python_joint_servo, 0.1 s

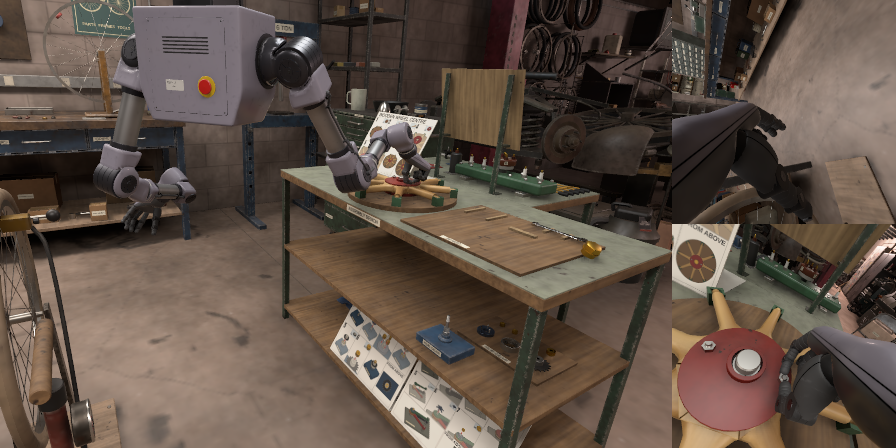R joints 22 18 86 -2 -76 46, 588 -447 860, 10 11 -99, 71 -71 0, 0, tips 14 36 108, 22 57 109, 5 44 67, -11 40 59, -27 38 54. L joints -20 12 95 -24 -95 69, 188 446 668, -52 1 -85, -22 -97 12, 96, tips 15 12 123, 26 -105 124, 5 -106 125, -16 -106 122, -40 -102 103. Torso joints 433. Base. Camera -956 -663 1232, 90 29 -33, 33 -94 4
right.servo_j([0.379, 0.319, 1.503, -0.034, -1.323, 0.804])
right.gripper.move(0.000)
right.move_thumb(0.014, 0.036, 0.108)
right.move_index(0.022, 0.057, 0.109)
right.move_middle(0.005, 0.044, 0.067)
right.move_ring(-0.011, 0.040, 0.059)
right.move_little(-0.027, 0.038, 0.054)
left.servo_j([-0.346, 0.209, 1.653, -0.426, -1.659, 1.209])
left.gripper.move(0.096)
left.move_thumb(0.015, 0.012, 0.123)
left.move_index(0.026, -0.105, 0.124)
left.move_middle(0.005, -0.106, 0.125)
left.move_ring(-0.016, -0.106, 0.122)
left.move_little(-0.040, -0.102, 0.103)
torso.move(0.433)
base.move(0.000, 0.000, 0.000)

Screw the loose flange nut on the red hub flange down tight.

right.servo_j([0.521, 0.202, 1.307, -0.338, -1.546, 1.255])
right.move_thumb(0.016, 0.044, 0.104)
right.move_index(0.021, 0.049, 0.105)
right.move_middle(0.005, 0.044, 0.065)
right.move_ring(-0.011, 0.041, 0.057)
right.move_little(-0.027, 0.039, 0.053)
left.servo_j([-0.346, 0.208, 1.653, -0.426, -1.659, 1.209])
